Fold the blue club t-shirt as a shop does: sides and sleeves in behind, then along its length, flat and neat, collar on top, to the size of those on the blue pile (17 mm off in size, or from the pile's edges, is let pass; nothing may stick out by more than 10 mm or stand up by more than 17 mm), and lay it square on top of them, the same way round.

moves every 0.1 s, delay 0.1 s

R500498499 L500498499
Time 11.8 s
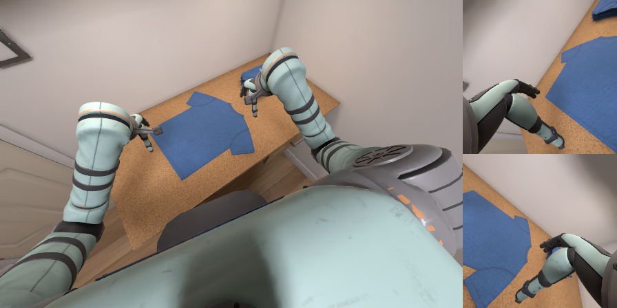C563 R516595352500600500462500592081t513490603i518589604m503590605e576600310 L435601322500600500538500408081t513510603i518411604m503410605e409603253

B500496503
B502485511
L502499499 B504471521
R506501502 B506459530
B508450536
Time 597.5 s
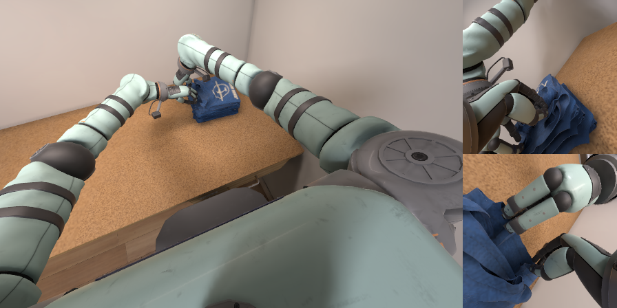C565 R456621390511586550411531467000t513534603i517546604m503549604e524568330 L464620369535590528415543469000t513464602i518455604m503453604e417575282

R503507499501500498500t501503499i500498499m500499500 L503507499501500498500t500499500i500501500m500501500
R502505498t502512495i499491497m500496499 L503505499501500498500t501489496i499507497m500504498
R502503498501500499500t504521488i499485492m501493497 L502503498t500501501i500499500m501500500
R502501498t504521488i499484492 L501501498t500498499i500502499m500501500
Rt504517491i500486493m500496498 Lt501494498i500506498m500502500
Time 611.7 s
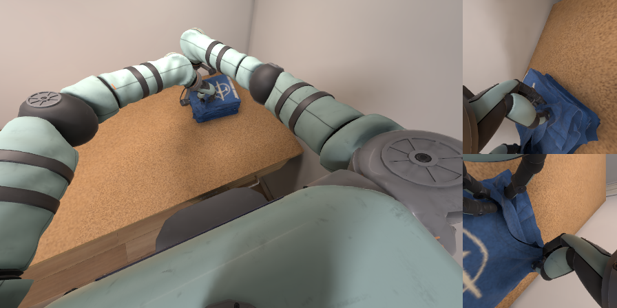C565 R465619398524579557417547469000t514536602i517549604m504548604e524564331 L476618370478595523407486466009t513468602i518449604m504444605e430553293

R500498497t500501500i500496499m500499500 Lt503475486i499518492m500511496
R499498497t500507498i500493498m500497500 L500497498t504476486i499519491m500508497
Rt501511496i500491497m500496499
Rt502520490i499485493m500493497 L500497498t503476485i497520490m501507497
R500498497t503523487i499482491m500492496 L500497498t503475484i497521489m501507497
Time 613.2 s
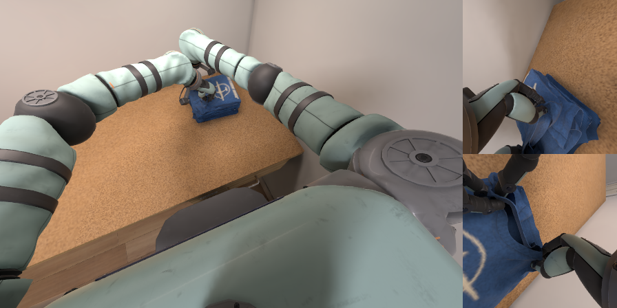C565 R464619397524579557417547469000t516537602i518548605m506543604e523564331 L476617370477595523407486466000t514460601i518452605m503455603e429552293

hold
Rt502531480 Lm501509496
Lt504472481i498526486m501509495
hold
Lt504471481m501510495
R501498497
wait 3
R501497498 L499497498500500499500
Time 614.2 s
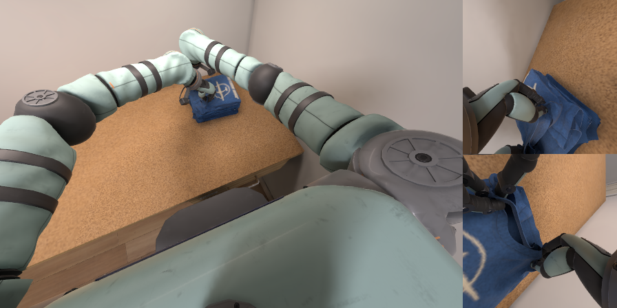C565 R464619397524579557417547469000t516537603i519548605m507543604e524564331 L476617370477595523407486466000t514460602i518452605m504455604e429552293

R500496498500500501500 L498496498500500498500
R500495497500501501500 L498495498501500497500
R500495497500501501500 L497495497501500496500
R500494498500501502500 L496494497501500495500
R500493499499501502500 L496493497502500494500
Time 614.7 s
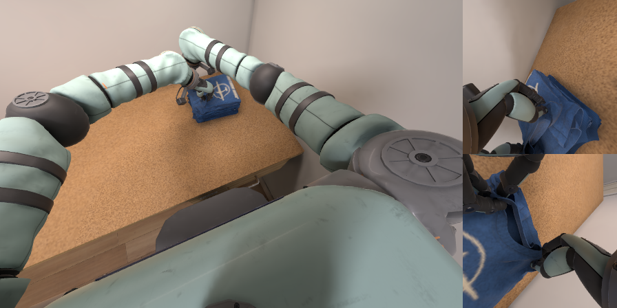C565 R464618397523579557416546470000t516537603i519548605m507543604e524564331 L475616370483595524406491466000t514460602i518452605m504455604e426552292

R499493499499501502500 L495494496502500494500
R499493498499501502500 L494494496502500494500
R499493498500501502500 L494494496502500493500
R499494498500501503500 L494495495501500493500e488504495
R499494498499501503500 L494495496502500493500
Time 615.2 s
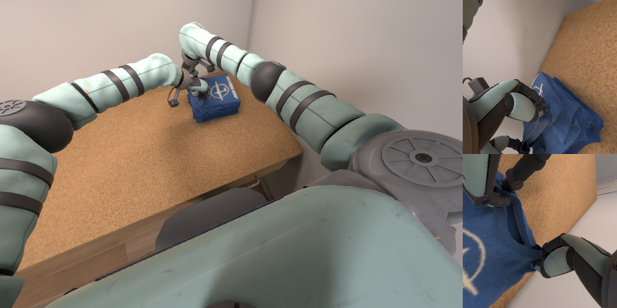C565 R463615397521581555414542471000t516537603i519548605m507543604e525563332 L473613369494596527406504466000t514460602i518452605m504455604e418554290

R499494499499501502500 L493495496502500493500
R498494499500501502500 L493495495501500494500
R498494498500501502500 L493495496502500494500
R499495499499501502500 L493497496502500493500
R499495499499501502500 L493497496502500494500
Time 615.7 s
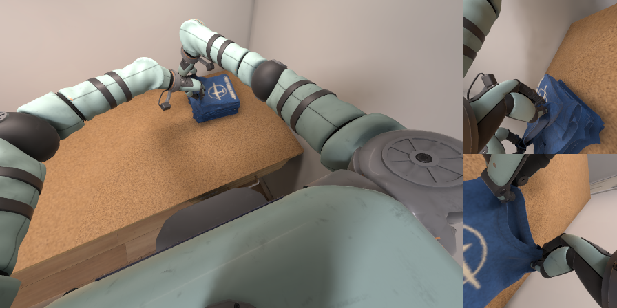C565 R462613398518582553412538472000t516537603i519548605m507543604e526563332 L469611367506595531407517466000t514460602i518452605m504455604e411557286

R498495498500501502500 L493497496501500495500
R499496498500501502500 L494498496501500496500
R500497499 L497498497501500497500i498526485
L498498497501500498500
R500497498
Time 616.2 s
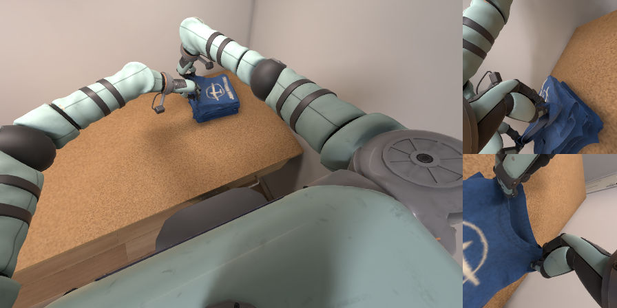C565 R461612398517584552410535474000t516537603i519547605m507543604e525562332 L467611366514593533409525466000t514460602i518453605m504456604e407561282

L500498498500500499500
hold
hold
R502498498500501501500
L500499499
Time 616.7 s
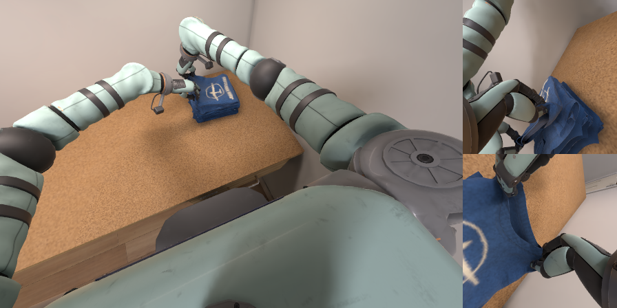C565 R461612398517584552410535474000t516537603i519548605m507543604e524561332 L466611366515593533409526467000t514460602i518453605m504456604e406562282

R501499498500500500500 L500499499500500499500
R500500497 L500500498500500498500
R499501497 L499502498501500497500
R499502497501500500500 L498503498501501496500
R499503497 L498504498501501495500
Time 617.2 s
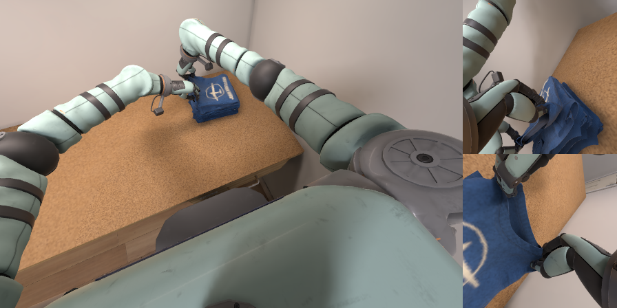C565 R460613398517584552410534474000t516537603i519547605m507543604e524562332 L466612366518592534410530467000t514460602i518453605m504456604e406564281

R499504497501500499500 L498505498500501494500
R499504497 L498506498500501494500
R499505497501500500500 L498506498501500494500
R499505496501500500500 L498507498501500493500
R499505496501500499500 L499507497501501493500
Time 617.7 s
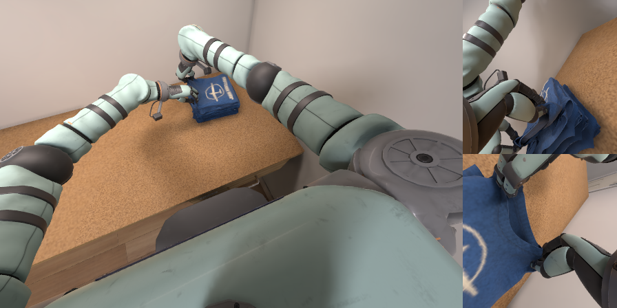C565 R459617398517583554410536475000t516537603i519547605m507543604e522563330 L465616366529589534414540469000t514460602i518453605m504456604e408572278

R500506497 L499507498501501494500
R500505497501500500500 L498507498501500494500
R500505497 L499507498501500494500
R500504497501500500500 L500506498501501494500
R500503497 L500504498500501495500
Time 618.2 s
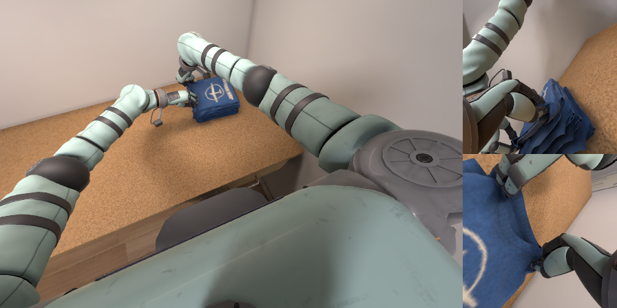C565 R458621397518582555410537475000t516537603i519547605m507543604e520564329 L464620365540585535419551470000t514460602i518453605m504456604e411580276

R501502497 L500503498500500497500t505470480
R501501497 L500501499
L500499499500500499500
hold
hold
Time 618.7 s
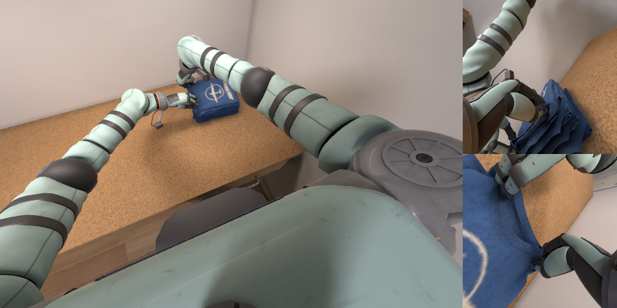C565 R458622397518581555410537475000t516537603i519547605m507543604e519564328 L464622365544583535421554471000t514460602i518453605m504456604e414582276

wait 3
R503498498 Li498526486
hold
hold
Li498526486
hold
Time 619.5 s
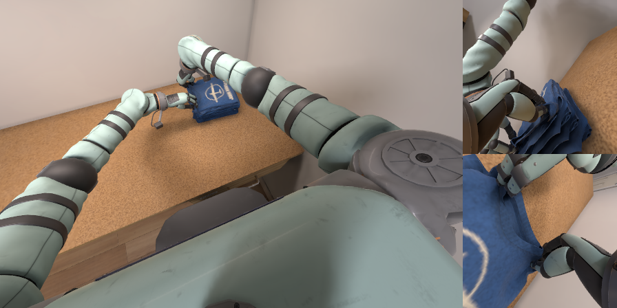C565 R458622397518581555410537475000t516537603i519547605m507543604e519564329 L464622365544583535421554471000t514460602i518454605m504458603e414582276

hold
Lm500507496
hold
R501498497 Lt504469479
R501498497501501500500 Li498526485
R500498497
R500498497500500501500
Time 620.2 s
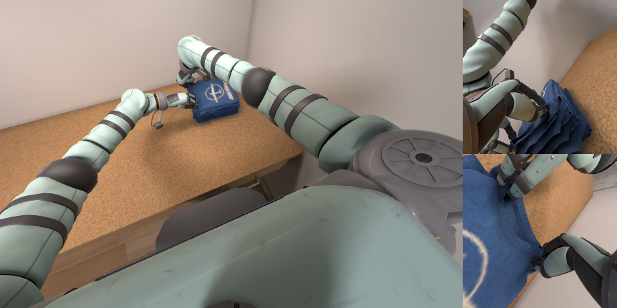C565 R458622397519581555410537476000t516537603i519547605m507543604e520565329 L464622365544583535421554471000t514460602i518454605m502460602e414582276

R499498497500500502500
R499499497500501502500
R499499497500501502500
R500498497
R501498497501500501500t502530482i497476487m498490495 Lt504471481i498525486
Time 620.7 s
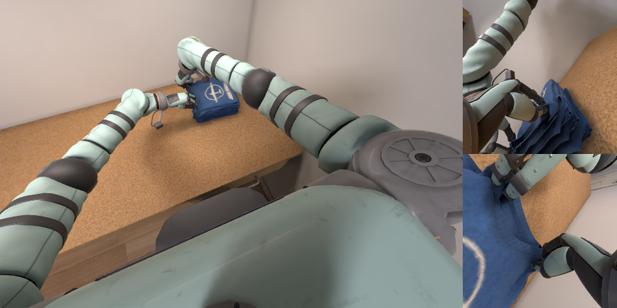C565 R457623397517582555409535477000t516537603i519547605m507543604e520565328 L464622365544583535421554471000t514460602i518454605m502460602e414582276

R501498497t500519491i498484493m498494497 Lt502482490i499517492m502501499
Rt497502499i499495498m497501499 Lt500500499i500504498m501495502
Rt495493502i497501500m497505501 Lt499510502i501498500m501492503
Rt495492502m498506501 Lt499511502i501498500m500492503
Rt497492502i497502500 Lt499510502m501493502
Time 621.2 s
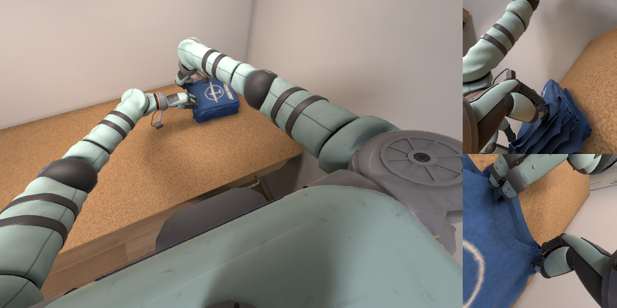C565 R457623396516581556409534477000t515535603i520547605m504545604e521566329 L464622365544583535421554471000t514463603i518452606m503456604e414582276

Rt499494501i499504500m499504501 Lt500507501i500497500m500494501
Rt500497500i500503500m500503500 Lt500503500m500497500
Lm500499500
hold
R501497498t500498500i500503500m500503500 Lt500502500i500497500m500498500
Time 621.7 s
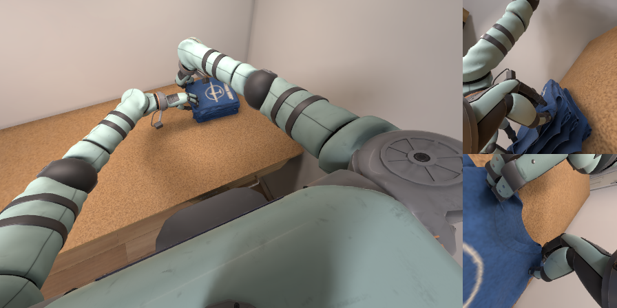C565 R457623396516581556409534477012t512527605i518551605m504552605e521566329 L464622365544583535421554471012t513473604i518449606m504448605e414582276

R500497498500501501500 L499497498
R499496497500501502500t500497500i500503500m500503500 L497497498t500504500i500496500m500496500
R499496496500501503500t501496500i500503500m500503500 L497497497t500504500i500497500
R500497497499502503500i500503500 L498496497t500504500i500497500m500497500
R499497497499502503500t500496500i500504500m500504500 L498496497t500504500i500496500m500496500
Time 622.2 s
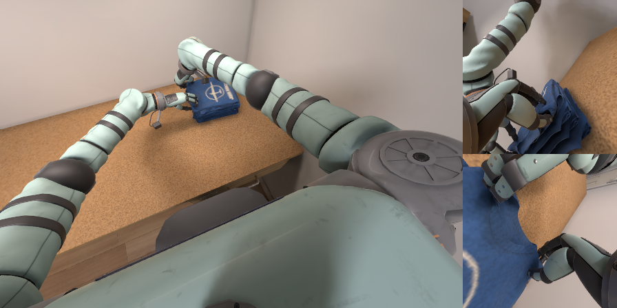C565 R456622396515582555407531479020t513523605i518555605m503556605e522567329 L463621365544583535421554471020t512477604i518444606m504444605e413582275

R499496497500502502500 L497497497
R499496497500501502500t500495500i500505500m500505500 L496497497t500505500i500495500m500495500
R499496497500501503500t500497500i500503500m500503500 L497496498t500503500i500497500m500497500
R499496497500502503500t500495500i500505500m500505500 L497496498t500503500i500498500m500497500
R500496498500502503500t500497500i500502500m500502500 L497497497i500499500
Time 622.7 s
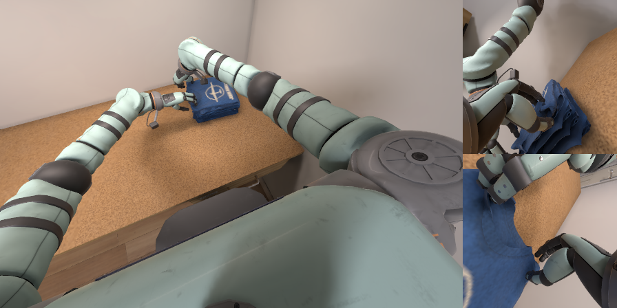C565 R455621396513583554405526482031t512518605i518561605m503561605e524568329 L461620364544583535421554471031t512482604i518439606m503439605e411582275

R499496498500501503500t500496500i500504500m500503500 L498497497
R499497497500501502500m500502500 L498496497
R499497497500502502500i500502500 L497497497
R499496497500502503500e502498502 L496497498
R499496497500502503500 L497496498
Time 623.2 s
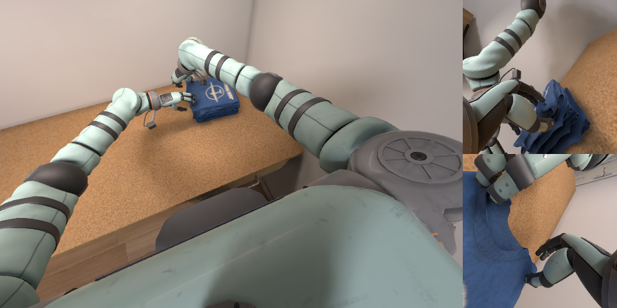C565 R453620395510584554404522485039t512514605i518565605m503565605e525569330 L459620363544583535421554471033t512483604i518438606m503437605e409582274

R500496498500501502500 L498496497
hold
R501496498499500501500i500499500 L499497498500500501500m500501500
R501494498499499501500 L499495498500500502500
R501491498499498501500t500501500m500499500 L499493498500500502500t501499500i500501500
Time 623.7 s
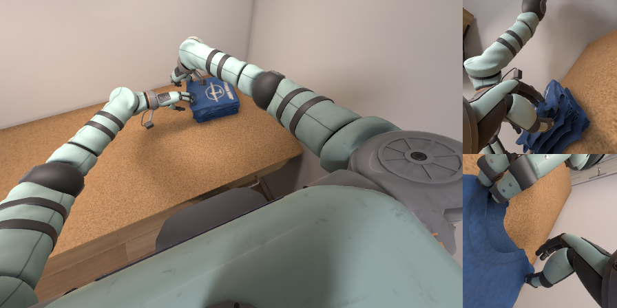C565 R453619395508585553403519485039t512514605i518565605m503565605e527568330 L458619363543583535421554471033t512484604i518438606m503438605e408581273

R502490497499498501500i500499500 L500491498500500503500e494491502
R503489497498498501500t500502500 L501490498499499504500m500501500
R504488498498498502500t501509498i500495499m500498499 L501490499499499504500t500499500
R505488499498497502500t500501500i500499500m500499500 L503490499500500503500t500499500i500502500
R506488499498497501500t501508498i500495499m500497499 L505489500500500504500i500501500m500501500
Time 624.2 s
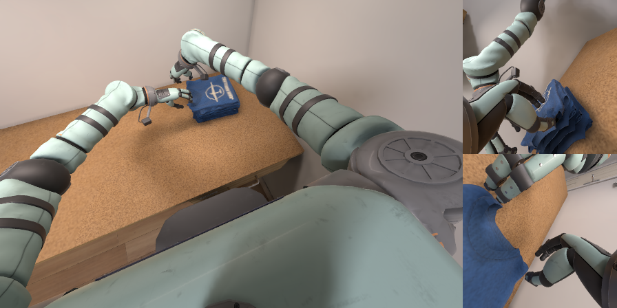C565 R454614395504586551403516481031t513519604i518562605m503563605e529567332 L458615363538586534418548470031t513483604i518439606m503439605e404577273

R508488499498497501500t500499500i500500501m500500501 L506490500499500504500i500501500
R510489499498498501500t500502500i500499500m500499500 L507489500499500504500t500499500m500501500
R510489500498498502500t500508499i500494499m500497500 L508489501499500504500i500502500
R511489500498497502500t500499501i500499500m500497500 L510489501499500504500t500494499i500505499m500502499
R511491500498497501500t500504499i500495499 L510491501500499503500t500499500i500501500m500501500
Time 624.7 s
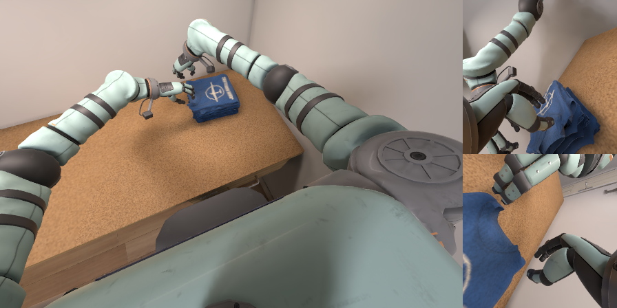C565 R458608395499588547404512475023t513524603i518557605m503561605e534566333 L461610363531589533414541469028t513481604i518441605m504440605e403571276

R510493500t500496501i500502501 L509492502500499503500
R508493500499499501500m500499500 L507493501
R505495499 L505495500500500501500
R503497499i500501500 L503497499
hold
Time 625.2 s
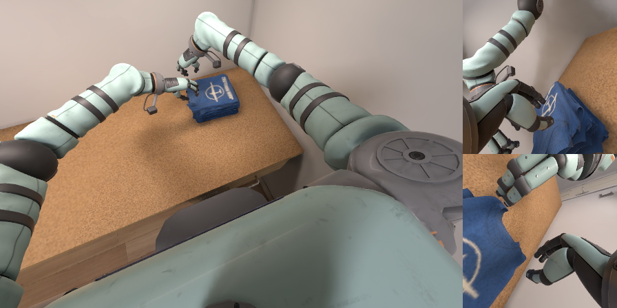C566 R462606395497589545404510472026t513521605i518559606m503559605e538566334 L465607365527590533413538468027t513480604i518442605m504441605e404567278

hold
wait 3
R500499499
hold
R500498498
hold
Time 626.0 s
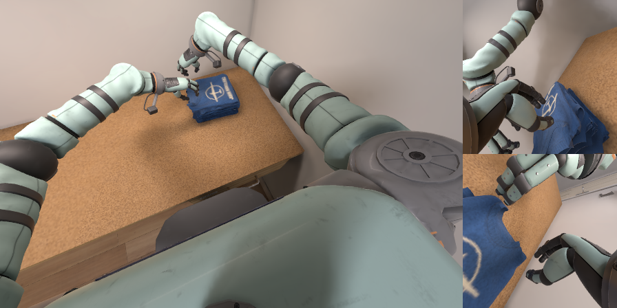C565 R462606396497589545404511473026t513520605i518559605m503559605e537566334 L465607365527590533413538468027t513480604i518442605m504441605e404567279

hold
R501498499t500497500i500502500m500502500 L502498499t500502500i500497500m500498500
R502498499 L503498499500500501500t500503500m500497500
R504498499t500495500i500504500m500505500 L504497500t500505500i500495500m500495500
R505498500t500498500i500502500m500502500 L507497501500500501500t500502500i500498500m500498500
R507498501499499501500t500495500i500505500m500505500 L509498502500500502500t500505500i500495500m500495500
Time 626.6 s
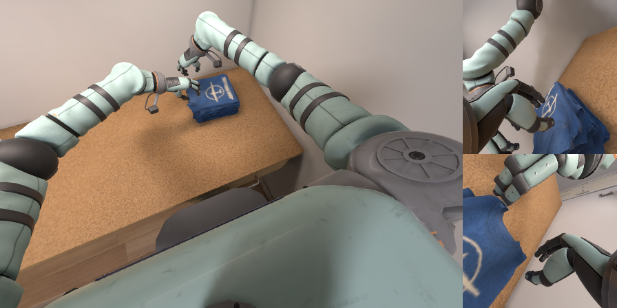C565 R463606396497589545404511473032t513517605i518561605m503562605e538566335 L466607365527591533413537468033t513483604i518438606m503438605e405566279

R509498501t500498500i500502500m500502500 L510498502500500503500t500502500i500498500m500498500
R510498501t500494500i500506500m500506500 L513497503500500503500t500506500i500494500m500495500e510491509
R511498501t500498500i500502500m500502500 L515497503500499503500t500502500i500498500m500498500
R512499502500499501500t500493500i500506500m500506500 L516498504501499504500t500506500i500494500m500494500
R512499502t500498500i500501500m500501500 L516499504501500505500t500502500i500498500m500498500
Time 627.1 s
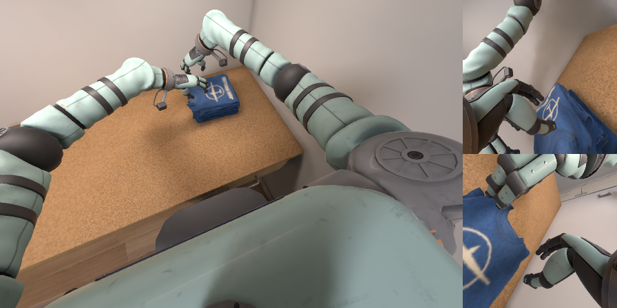C566 R467606397496590544405509472043t513512605i518567606m503568605e542566335 L472606367522592532411533467044t513489604i518432606m503433605e409563283

R512500502500499501500t500493500i500506500m500506500 L517500504500500505500t500507500i500494500m500494500
R512501502t500498500i500502500m500502500 L516500504500499505500t500502500i500498500m500498500
R512502502500499501500t500493500i500507500m500507500 L515501503500499505500t500507500i500494500m500494500
R510503501499499502500t500497500i500503500m500503500 L515501503501500504500t500503500i500498500m500498500
R510504501t500493500i500507500m500507500 L513503503501500504500t500507500i500494500m500494500
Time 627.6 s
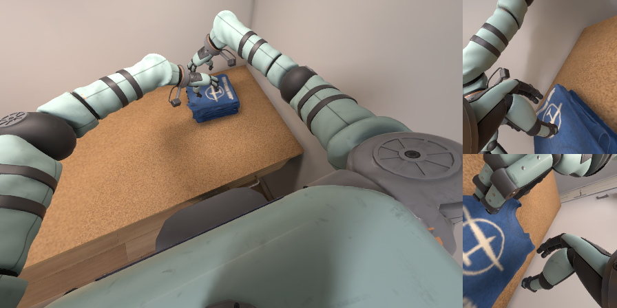C566 R474607399493590544405507470055t513506605i518573606m503573605e546568335 L481607370513594533409524467055t512494605i518427606m503427605e417559288

R509504502500500501500t500497500i500503500m500503500 L512503503500500505500t500503500i499497500m500497500
R508505501500499501500t500494500i500506500m500506500 L511504502500500505500t500506500i499494500m500493500
R508506500500499501500i500503500 L510505501501499505500t500503500i500497500m500497500
R507507500500499501500t500494500i500505500m500506500 L509506501501499505500t500506500i500494500m500494500
R506507500 L509507501500500505500t500503500i500497500m500497500
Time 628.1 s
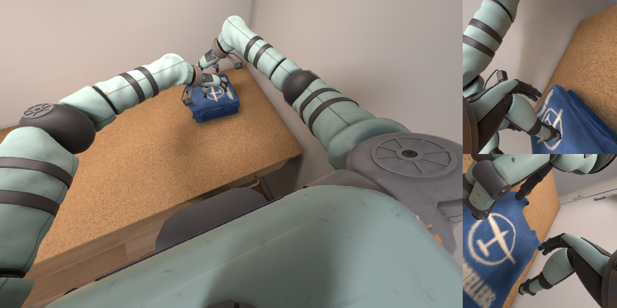C566 R478611401490590543405504468071t512498605i518582606m503581605e549570334 L487611373505594533407516467071t512502605i518419606m503419605e426557291

R505508500500500501500t500495499i500505499m500505500 L508508500500500505500t501505499i500495499m500494500
R504509500499499501500 L506509500501499505500
R503509499499499501500 L505509500501499504500
R503509499 L504508499500500504500t500501500
R502509498500499501500 L503508498500500504500
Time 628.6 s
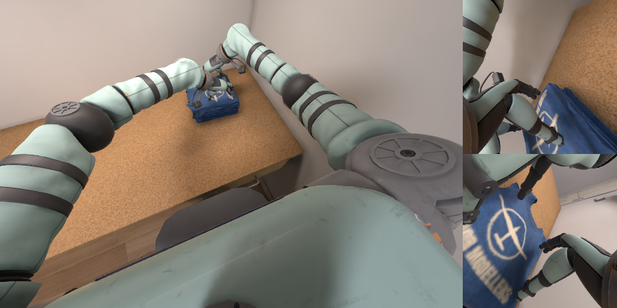C566 R481616402487590542406502467081t512491604i518587605m503587605e548572333 L491616374496594534406508466081t513508604i518413605m503413606e435558293

R501508498 L502508499501500504500
R501507498 L501507498501499503500
R500506498500500501500 L501506498500499503500
R500505498 L500505498500500502500
R500503498 L500503498500500501500
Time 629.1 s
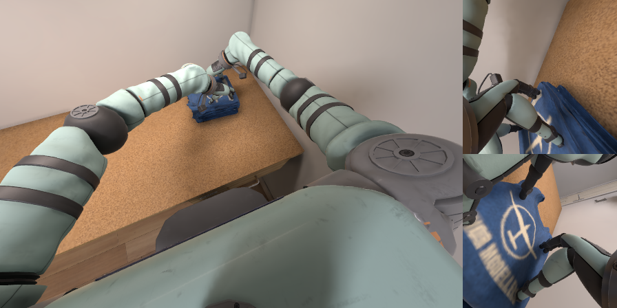C566 R482622402485590541406500466081t512491604i518588605m503587605e547574332 L492622375489594534406502465081t513509604i518413605m503412606e440560293

R500501498 L500501498500500501500
R500500499 L499501497
hold
hold
Rt501501500i500499500
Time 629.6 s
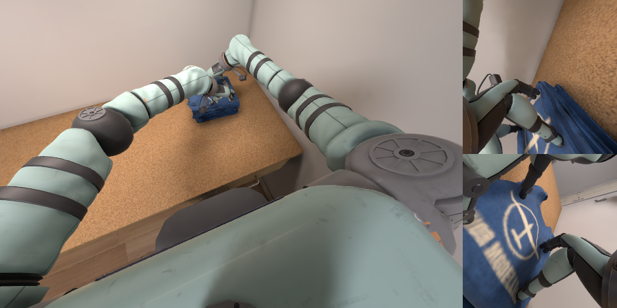C565 R482624402485590541406500466081t512491604i518588605m503587605e546575332 L492623375488593534406500465081t513509604i517412605m503412605e442561293

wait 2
R500499498
L499499498
R500500498t501500500i499499500 Li501501500m501500499
L500499498
Lt501501500
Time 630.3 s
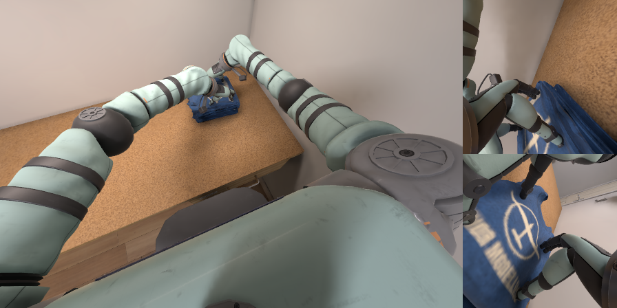C565 R482624402485590541406500466081t513491604i518588604m503587605e546575332 L492624375488593534406500465081t513508604i517412605m503412605e442561293

hold
R501499499 L500499498m500500501
Ri501499500 L501499498
R502499499i501498501 L502499499
R503499499t501500499i501496501 L503499499m499500500
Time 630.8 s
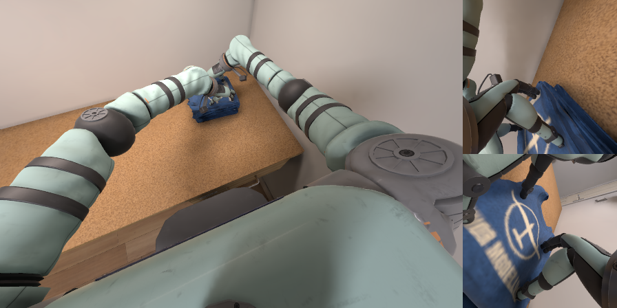C565 R482624402485590541406500466081t513491604i517588604m503588605e546575332 L493624375488593534406500465081t513509604i518413605m504413605e443561293

R503499499t501501499i501494501 L503499499
R503499499t501501500i501494502 L503499499t500499500
R503499500t501503501i501494502 L503499499m500499500
R503499500i500493502
R502499499i500492502 L502499498t500499501i501500500
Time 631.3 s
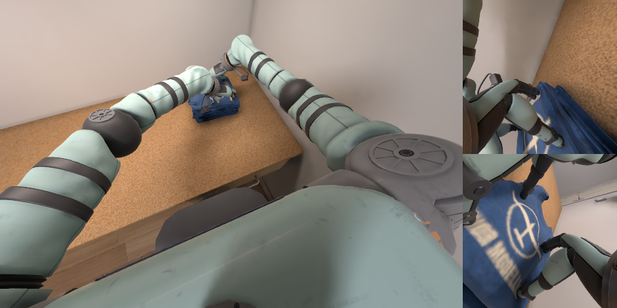C565 R484624403485590541406500466079t513494604i518584606m503588605e547575332 L494624376488593534406500465081t513509603i518414605m503413605e446562293

R502499499i500493501 L503499499i501501500
Ri500494501 Lt500498501i501502501
Li501502501
Li500503501
hold
Ri500495501 Lt501499500i500502500
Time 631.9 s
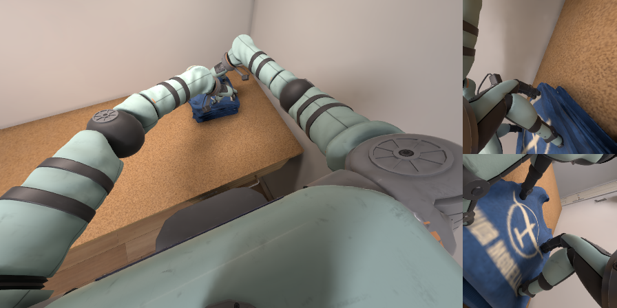C565 R484624403485590541406500466075t513496604i517580606m503588605e547575333 L495624376488593534406501465081t512508604i518417606m503412605e447562292

L500499498
Li501502500
Li501503501
hold
Ri501496501 Li500504501
Ri501496500 Li500504501
Rt500500499i501497500 Li500504501
hold
Lt501500500
Ri501496501 Lt501499499i500504500
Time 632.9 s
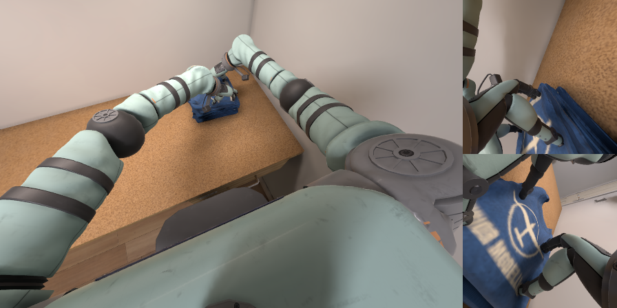C565 R484624403485590541406500466075t513496604i518580606m503588605e547575333 L495624376488593534406501465080t513508604i517418606m503412605e447562292

hold
hold
Ri500495501 Lt500498500
Lt500497501i501504501
hold
Li501505501
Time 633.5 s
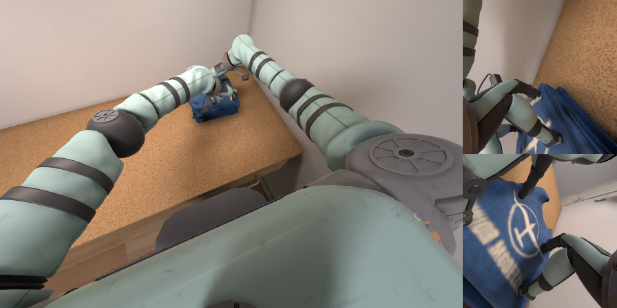C565 R484624403485590541406500466075t513496603i517579607m503588605e547575333 L495624376488593534406501465078t513506603i517419606m503412605e447562292

Lt501498501i500506501
Lt501499500
Ri501496500 Li500506501
Rt501500500i501497500 Lt500499500
hold
Ri500497501 L499499498
Ri500496501
hold
Li501504501
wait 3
Li501503500
hold
Li500502500
hold
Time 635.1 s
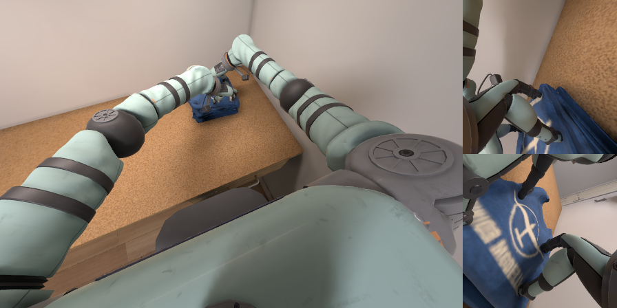C565 R484624403485590541406500466075t513496603i518579606m503588605e547575333 L495624376488593534406501465075t513505604i517421606m503412605e447562292

hold
hold
hold
hold
Ri501497500
hold
hold
Rt501499500
Ri500496501
hold
Rt501500500i500495501 Lt499500500
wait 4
Lt500499500
R500499499 L499498498
R500498499 L499497498
R500495499 L499495498t501500500i501503501
R500492498 L499492498
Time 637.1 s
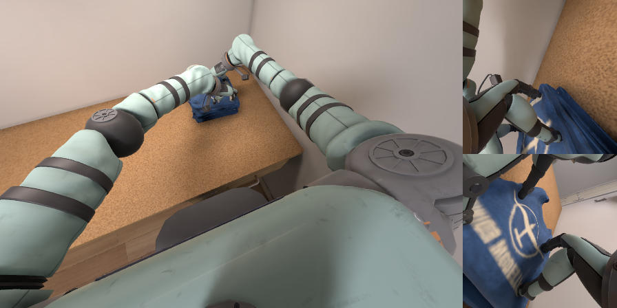C565 R484624403485590541406500466074t514496603i517578607m503588605e547574333 L495623376488593534406500465075t513504604i517422607m503412605e447561292

R500489498t500498501 L499489498t500503500
R500487499t499496501 L500487497t499504500i500501500e496490502
R499486499i500507499 L500487496i500492498
R499487499t499498500i500511498 L500487496t500502500i500489498
R499488500i500510498 L500489495
